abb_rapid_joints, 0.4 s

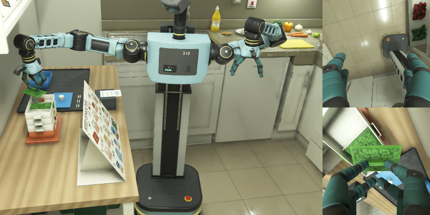R joints 55 103 -46 68 -88 109 -93, 261 -676 223, -13 5 -99, -48 -88 2, 27, tips 19 -21 131, 19 22 131, -19 9 127, -19 -8 127. L joints 33 109 8 132 -47 108 -50, 260 308 325, 0 0 -100, -8 -100 0, 112, tips 19 66 131, 19 -66 131, -19 -66 131, -19 66 131. Torso joints 703. Base. Camera 1693 -140 927, -87 4 -49, 2 100 4
T_ROB_R: MoveAbsJ [55.3,102.5,-46.3,68.2,-88.2,109.3,-92.6], vmax, fine, tool0;
T_ROB_R: g_MoveTo 26.8;
T_ROB_R: Set_thumb [18.5,-21.0,130.9];
T_ROB_R: Set_index [18.6,22.0,131.4];
T_ROB_R: Set_middle [-18.6,9.1,127.3];
T_ROB_R: Set_ring [-18.6,-7.8,127.0];
T_ROB_L: MoveAbsJ [33.2,109.5,8.2,132.0,-47.4,107.6,-50.3], vmax, fine, tool0;
T_ROB_L: g_MoveTo 111.7;
T_ROB_L: Set_thumb [18.6,66.1,131.0];
T_ROB_L: Set_index [18.6,-66.1,131.0];
T_ROB_L: Set_middle [-18.6,-66.1,131.0];
T_ROB_L: Set_ring [-18.6,66.1,131.0];
Set_torso [702.7];
Set_base [0.0,0.0,0.0];

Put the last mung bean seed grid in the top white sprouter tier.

T_ROB_R: MoveAbsJ [57.1,86.8,-35.6,67.1,-104.8,115.7,-119.2], vmax, fine, tool0;
T_ROB_R: g_MoveTo 11.9;
T_ROB_R: Set_thumb [18.5,-11.8,128.2];
T_ROB_R: Set_index [18.6,7.2,127.0];
T_ROB_R: Set_middle [-18.6,9.3,127.3];
T_ROB_R: Set_ring [-18.6,-7.5,126.9];
T_ROB_L: MoveAbsJ [33.7,109.2,7.8,132.2,-47.5,107.7,-50.2], vmax, fine, tool0;
Set_torso [703.5];
